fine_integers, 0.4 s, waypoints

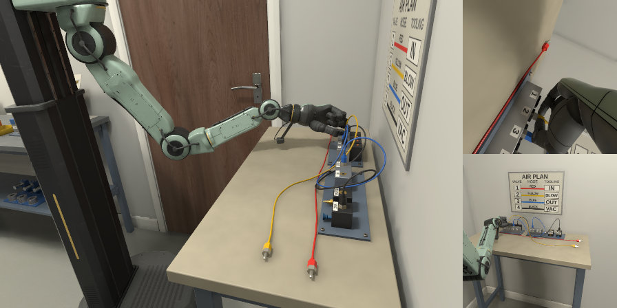R 856 -13 70, 70 -67 -24, 69 72 1, 0, tips 21 42 129, 24 68 132, 8 54 76, -13 52 68. Camera 574 -934 411, -10 91 -39, 99 7 -9
85635,-1258,6987,6926,17134,-5335,0,2129,4217,12888,2433,6785,13165,842,5392,7593,-1342,5199,6756

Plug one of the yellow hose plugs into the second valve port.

85463,-1111,5436,7149,17204,-5178,48,2633,6210,11789,2910,4779,11784,839,5391,7618,-1340,5202,6748
